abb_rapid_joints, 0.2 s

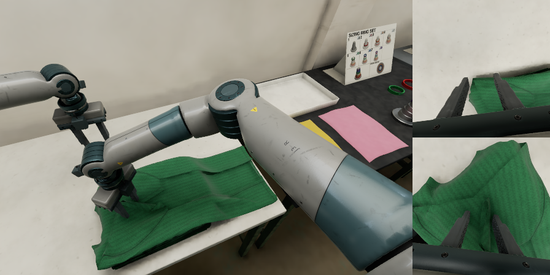R joints 82 -20 -112 82 -95 70 -149, 413 255 86, 0 0 -100, 96 -29 0, 50. L joints 89 58 -101 102 87 -78 -117, 589 378 187, 0 0 -100, 31 -95 0, 55. Torso joints 814. Base. Head 0 48. Camera 135 4 737, 67 0 -75, 0 -100 0
T_ROB_R: MoveAbsJ [82.1,-20.3,-111.7,81.7,-95.0,70.1,-148.7], vmax, fine, tool0;
T_ROB_R: g_MoveTo 49.8;
T_ROB_L: MoveAbsJ [88.9,57.5,-101.1,101.8,86.7,-78.1,-117.4], vmax, fine, tool0;
T_ROB_L: g_MoveTo 55.2;
Set_torso [814.1];
Set_base [0.0,0.0,0.0];
Set_head [0.0,48.0];

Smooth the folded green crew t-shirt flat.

T_ROB_R: MoveAbsJ [82.3,-20.4,-111.9,82.1,-95.4,70.1,-148.1], vmax, fine, tool0;
T_ROB_R: g_MoveTo 9.8;
Set_base [-0.1,0.1,0.0];
